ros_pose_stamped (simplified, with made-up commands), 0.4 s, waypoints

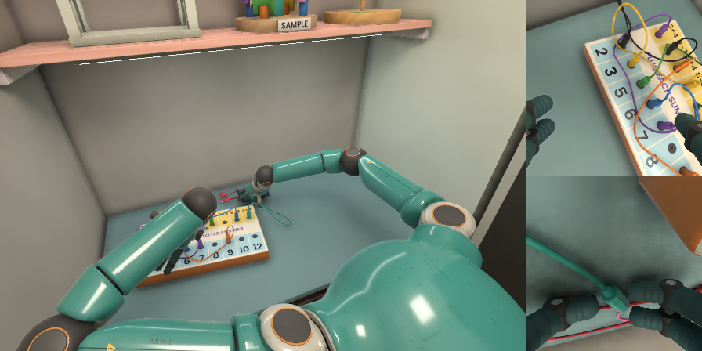R 754 -75 6, 59 -4 -81, 29 94 16, 22, tips 0 -20 130, 12 19 130, -12 19 130. L 494 307 175, 51 24 -83, 67 -72 21, 107, tips 0 63 146, 12 -62 147, -12 -61 147. Base. Camera -77 373 716, 72 -44 -54, -55 -84 -4
right_pose: {position: {x: 0.7541, y: -0.0750, z: 0.0061}, orientation: {x: 0.164, y: 0.936, z: 0.033, w: 0.310}}
right_gripper: {position: 0.0223}
right_thumb: {thumb_x: 0.0000, thumb_y: -0.0204, thumb_z: 0.1295}
right_index: {index_x: 0.0115, index_y: 0.0188, index_z: 0.1302}
right_middle: {middle_x: -0.0115, middle_y: 0.0192, middle_z: 0.1302}
left_pose: {position: {x: 0.4935, y: 0.3068, z: 0.1752}, orientation: {x: -0.878, y: -0.377, z: -0.295, w: 0.009}}
left_gripper: {position: 0.1075}
left_thumb: {thumb_x: 0.0000, thumb_y: 0.0630, thumb_z: 0.1457}
left_index: {index_x: 0.0115, index_y: -0.0617, index_z: 0.1468}
left_middle: {middle_x: -0.0115, middle_y: -0.0614, middle_z: 0.1468}
base: {forward: 0.0000, left: 0.0000, turn_left: 0.000}

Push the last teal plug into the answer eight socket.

right_pose: {position: {x: 0.7541, y: -0.0749, z: 0.0060}, orientation: {x: 0.164, y: 0.936, z: 0.033, w: 0.310}}
right_gripper: {position: 0.0113}
right_thumb: {thumb_x: 0.0000, thumb_y: -0.0144, thumb_z: 0.1295}
right_index: {index_x: 0.0115, index_y: 0.0133, index_z: 0.1302}
right_middle: {middle_x: -0.0115, middle_y: 0.0142, middle_z: 0.1302}
left_pose: {position: {x: 0.4937, y: 0.3067, z: 0.1750}, orientation: {x: -0.878, y: -0.377, z: -0.295, w: 0.009}}
left_gripper: {position: 0.1078}
left_thumb: {thumb_x: 0.0000, thumb_y: 0.0623, thumb_z: 0.1451}
left_index: {index_x: 0.0115, index_y: -0.0620, index_z: 0.1467}
left_middle: {middle_x: -0.0115, middle_y: -0.0617, middle_z: 0.1468}
